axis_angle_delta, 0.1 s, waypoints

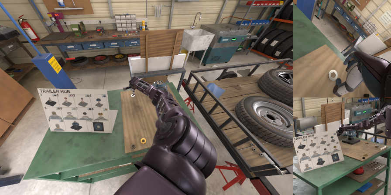R 540 -523 918, 0 1 -100, 79 -61 -1, 28, tips 13 11 91, 13 68 91, 5 36 63, -9 34 56, -18 33 50. Base. Head -57 47. Camera 95 -70 1515, 37 -57 -73, -84 -55 0

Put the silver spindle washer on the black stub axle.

position: 0.4 0.4 -1.5; rotation: -0.55 0.30 0.78 0.8; gripper: 2.9; thumb: 0.0 0.0 0.0; index: 0.0 0.0 0.0; middle: 0.0 0.0 -0.1; ring: 0.0 0.0 -0.1; little: 0.0 0.0 0.0
base: 0.0 0.0 0.0
head: 0.8 0.1
